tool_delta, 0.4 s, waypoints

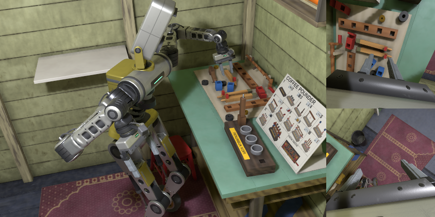R -114 800 857, 37 91 -21, -49 0 -87, 110. L 291 962 1728, 21 97 -12, -97 19 -18, 40. Base. Camera 1162, -4 57 82, 100 7 0

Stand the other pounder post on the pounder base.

R500500500500500500500 L354503497495463508500
